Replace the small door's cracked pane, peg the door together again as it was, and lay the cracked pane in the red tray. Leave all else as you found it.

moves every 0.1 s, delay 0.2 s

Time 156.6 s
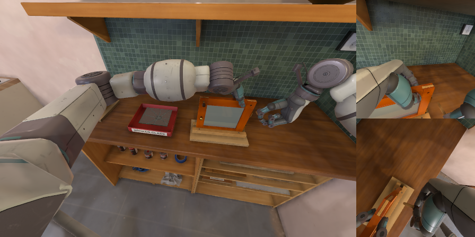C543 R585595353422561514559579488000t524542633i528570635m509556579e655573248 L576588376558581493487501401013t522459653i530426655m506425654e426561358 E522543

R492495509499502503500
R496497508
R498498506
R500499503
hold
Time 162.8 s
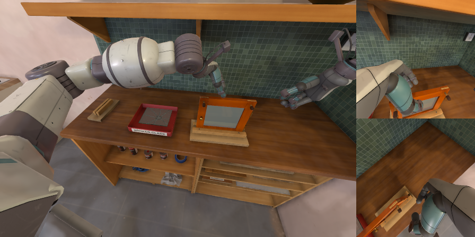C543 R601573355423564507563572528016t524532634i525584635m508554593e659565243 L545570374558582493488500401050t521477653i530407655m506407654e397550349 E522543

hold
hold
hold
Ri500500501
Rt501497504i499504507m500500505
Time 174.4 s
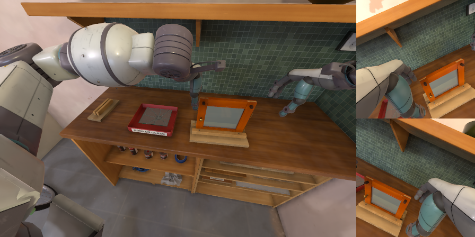C543 R593569347485598514511488599079t521508653i530608654m506608655e664560227 L518569356520597511485514402080t521492653i530392655m506392654e390537346 E522543

hold
R500500500
hold
hold
hold
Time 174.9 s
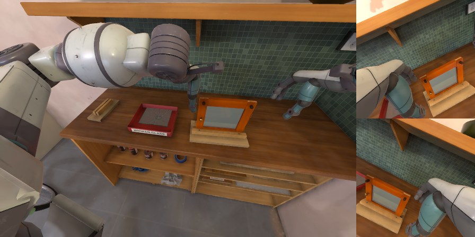C543 R594569345485598513511489599079t521508653i530608654m506608655e665559224 L516569354519598511484514402080t521492653i530392655m506392654e389537346 E522543

hold
hold
hold
hold
hold
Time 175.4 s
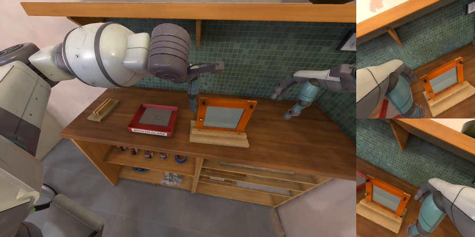C543 R594569345485598513511489599079t521508653i530608654m506608655e665559224 L516569354519598510484514402080t521492653i530392655m506392654e390537346 E522543

done
